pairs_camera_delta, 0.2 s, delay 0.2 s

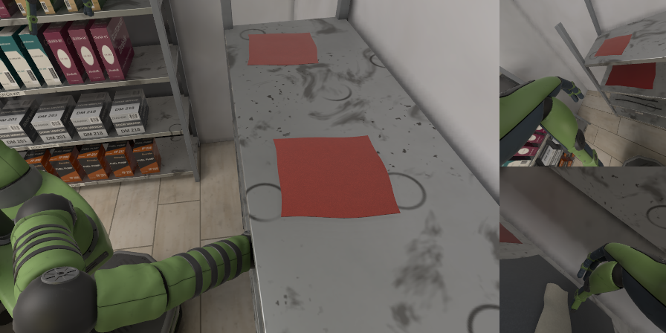R 210 204 831, 60 45 66, 72 -66 -20, 47, tips 15 10 146, 23 72 144, 6 72 144. L -444 -346 738, 4 69 72, -62 58 -52, 118, tips 15 27 141, 23 -110 144, 6 -110 144. Camera 1765, -4 -69 -72

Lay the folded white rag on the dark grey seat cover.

R: position x=-97 y=+6 z=-57 rotation rx=+1.6 ry=+2.4 rz=-2.3 grip=+14 thumb thumb_x=+0 thumb_y=-8 thumb_z=-1 index index_x=+0 index_y=+7 index_z=+0 middle middle_x=+0 middle_y=+7 middle_z=+0 | L: position x=+0 y=+0 z=+0 rotation rx=+0.0 ry=+0.1 rz=-0.1
